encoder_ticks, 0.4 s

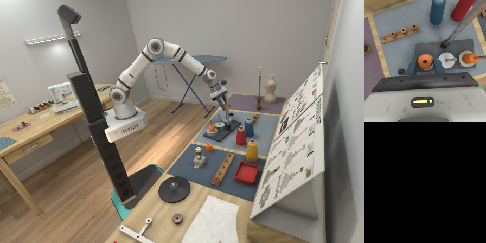R joints 37 44 90 133 -30 81, 558 -476 924, 9 -52 -85, -99 -17 0, 38. Torso joints 514. Base. Camera -280 -1284 1493, 46 75 -48, 80 -58 -15
2468,2553,3068,3566,1707,2971,38,514,0,0,2048

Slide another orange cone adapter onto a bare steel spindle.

2469,2613,3069,3478,1746,3071,1,514,0,0,2048
